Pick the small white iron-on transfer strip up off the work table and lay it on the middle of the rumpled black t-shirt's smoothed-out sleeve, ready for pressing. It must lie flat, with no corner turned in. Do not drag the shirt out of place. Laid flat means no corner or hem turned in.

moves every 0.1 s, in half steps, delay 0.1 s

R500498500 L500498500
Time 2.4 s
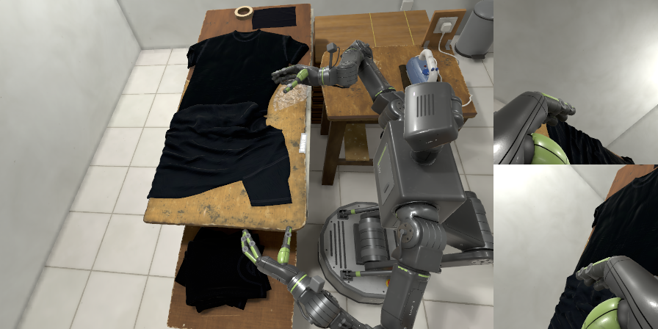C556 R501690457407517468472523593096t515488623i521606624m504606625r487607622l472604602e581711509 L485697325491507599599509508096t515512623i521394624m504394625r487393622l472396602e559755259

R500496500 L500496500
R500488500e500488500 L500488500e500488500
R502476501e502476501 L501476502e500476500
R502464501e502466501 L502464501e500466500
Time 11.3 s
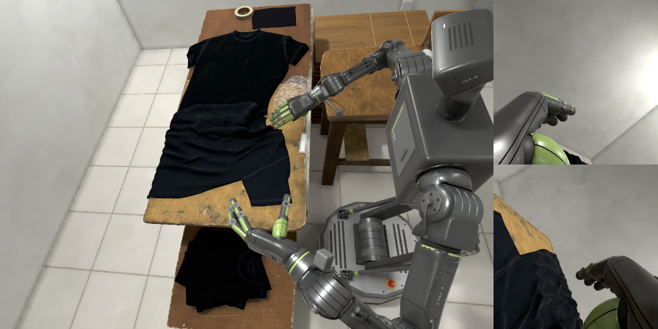C556 R506736450441580508432456441096t515488623i521606624m504606625r487607622l472604602e614711501 L485650325491507599599509508096t515512623i521394624m504394625r487393622l472396602e559707259

R551546516484500475500e553546453
R556542513483498478500e554540451
R557534508484496482500e552532451
R554526507485494486500e549524454
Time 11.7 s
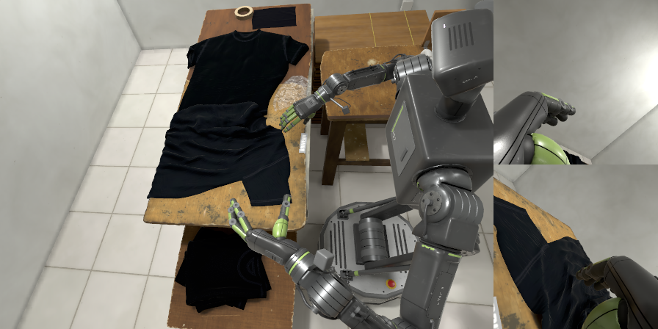C556 R517747453457590499424463446096t515488623i521606624m504606625r487607622l472604602e626721491 L485650325491507599599509508096t515512623i521394624m504394625r487393622l472396602e559707259

R549520504486494489500e544516458
R543512504488494493500e537512464
R534506502491496497500e529508472
R524504503493498498500e520504482
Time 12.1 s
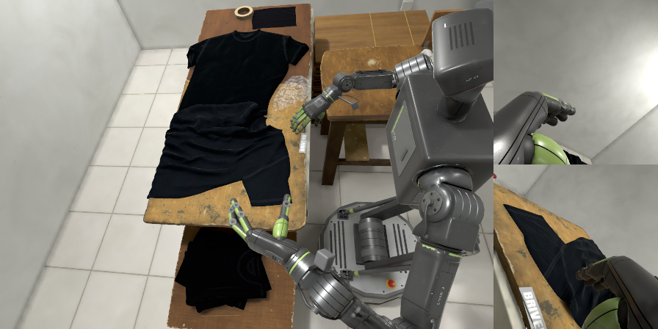C556 R528752453465593487423464447096t515488623i521606624m504606625r487607622l472604602e636725482 L485650325491507599599509508096t515512623i521394624m504394625r487393622l472396602e559707259

R513502502495498497500e511502488
R506500500e503500495
R500498500500500500500
hold
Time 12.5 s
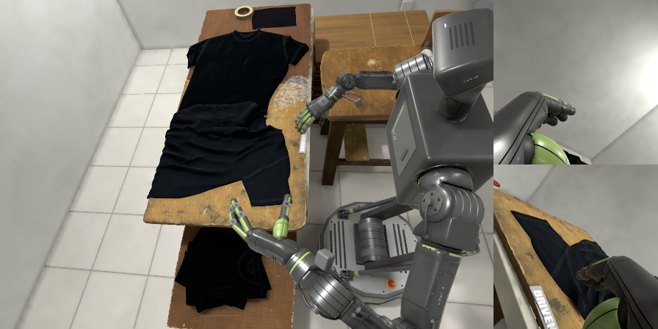C556 R532752453466593483424463447096t515488623i521606624m504606625r487607622l472604602e639725479 L485650325491507599599509508096t515512623i521394624m504394625r487393622l472396602e559707259

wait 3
R501500502
hold
hold
R500500500
hold
hold
R506512498t500501500i500499500r500495500l500497502
R510530497t500513503i500493502m500496500
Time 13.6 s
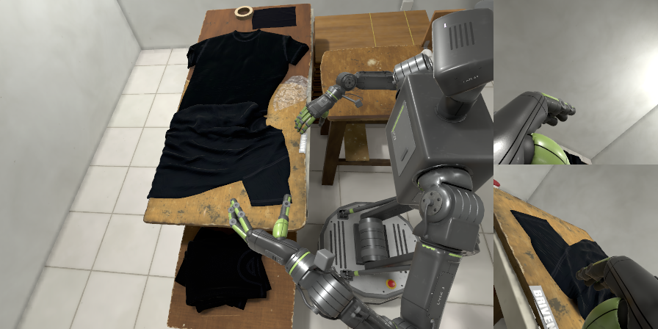C556 R532753454466593484424463447096t515488623i521606624m504606625r487607622l472604602e639726478 L485650325491507599599509508096t515512623i521394624m504394625r487393622l472396602e559707259

R510546499t500504501i500496501m500495500
R508554500t500516503i500491502
R506554498t500497499i500501500
R502546499i500502500
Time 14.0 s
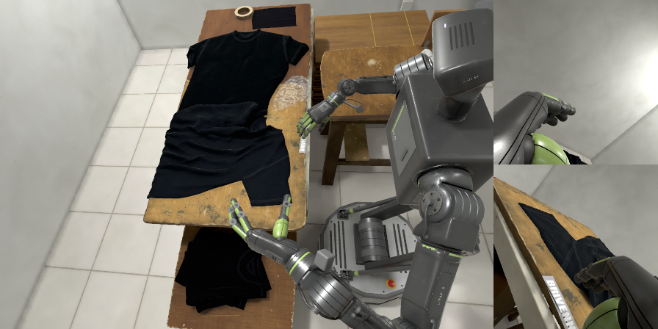C556 R533762453466593483424463447090t515496625i521600626m504602625r488602622l472601604e641727475 L485650325491507599599509508096t515512623i521394624m504394625r487393622l472396602e559707259

R501536502
R501524502
R500512500
hold
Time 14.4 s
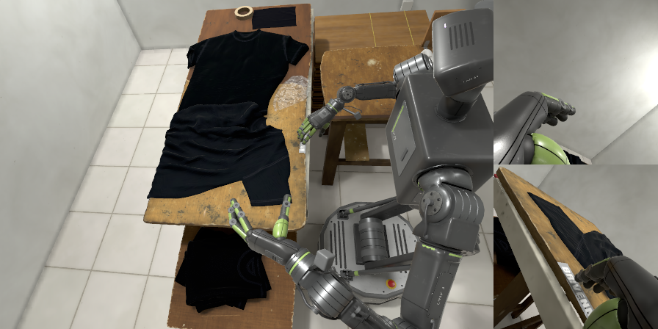C556 R534770453466593483424463447094t515493624i521602626m504602625r488602622l472601604e641729473 L485650325491507599599509508096t515512623i521394624m504394625r487393622l472396602e559707259

hold
hold
R501500502
R501504502
R500506500
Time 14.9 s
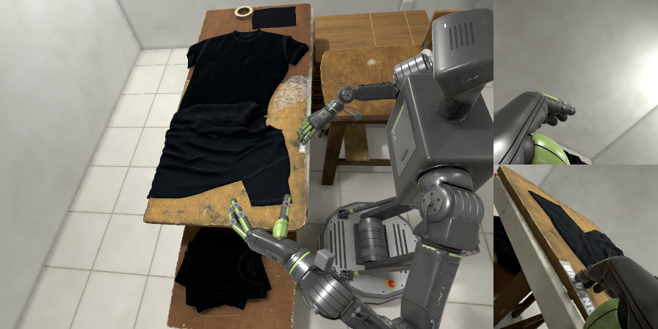C556 R534771453466593484424463447094t515493624i521602626m504602625r488602622l472601604e641729473 L485650325491507599599509508096t515512623i521394624m504394625r487393622l472396602e559707259

R500506500
R500504500
R501506502i500499500
R501506502
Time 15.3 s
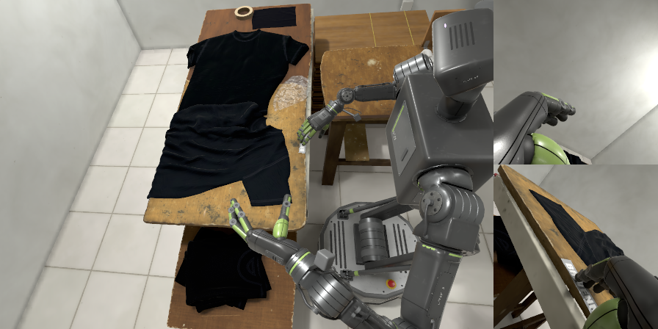C556 R534772453466592483424462447095t515493624i521603625m504602625r488602622l472601604e641729472 L485650324491507599599509508096t515512623i521394624m504394625r487393622l472396602e559707259

hold
Ri500497500
hold
Ri500496501
Rm500498500
R502508499
Ri500496501
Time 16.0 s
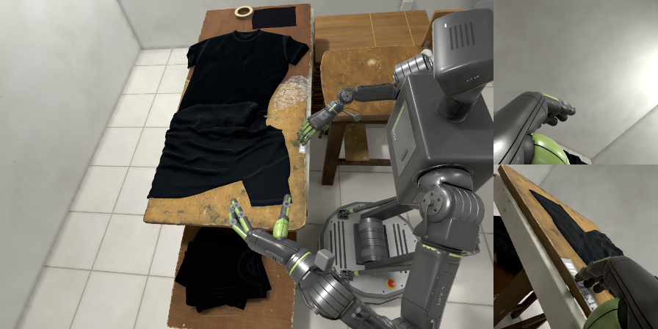C556 R534772453465592483424462447095t515493624i521602625m504602625r488602622l472601604e641729472 L485650324491507599599509508096t515512623i521394624m504394625r487393622l472396602e559707259

R501510502m500498501
hold
Ri500495502m500497501
hold
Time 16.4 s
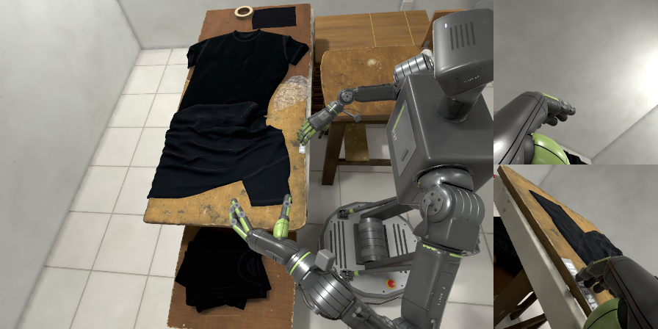C556 R534772453465592483424461447095t515493624i521603625m504603625r488602622l472601604e641729472 L485650324491507599599509508096t515512623i521394624m504394625r487393622l472396602e559707259

Rm500496501
hold
R502510501498504494500i501494501
R502510501493512492500
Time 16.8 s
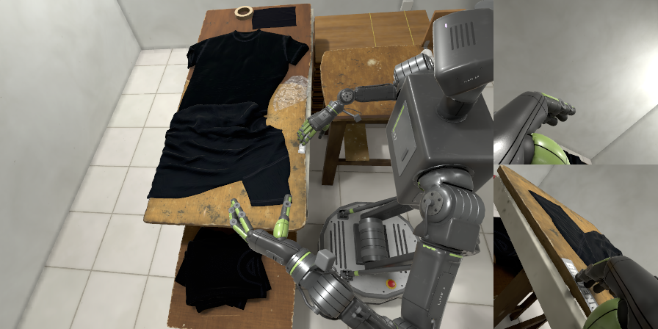C556 R534772453464592482424461448095t515493624i521602625m504603625r488602622l472601604e641729472 L485650324491507599599509508096t515512623i521394624m504394625r487393622l472396602e559707259

R503510503493520492500m501495501
R504510505498528492500m500495501
R504512505500534494500
R504512505501536496500i499494502m499494501 L499498502
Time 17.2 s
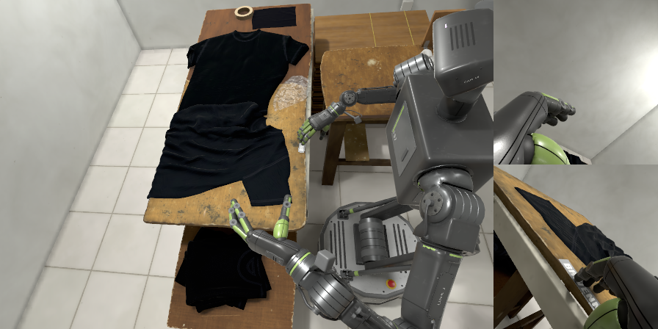C556 R534772452464592483417460460095t515493624i522602625m505603625r488602622l472601604e643730467 L485650324491507599599509508096t515512623i521394624m504394625r487393622l472396602e559707259

R504512505501536496500m498493501
R502512506500536494500
R500512506500536494500i498494501
R500514506500536494500m498492501
